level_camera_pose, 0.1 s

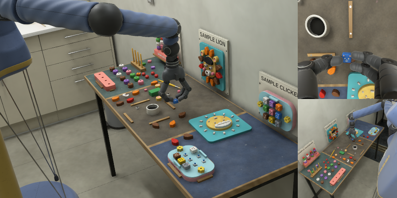R 31 857 1659, -1 100 0, 94 1 34, 17, tips 0 -22 159, 15 18 161, -15 18 161. Base. Camera 1735, -5 45 89, 99 11 0
R508714665499600500594501534017t500500500i500500500m500500500 B500500500

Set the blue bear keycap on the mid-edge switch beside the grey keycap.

R509714649500600499599500513002t500510495i500492496m500492496
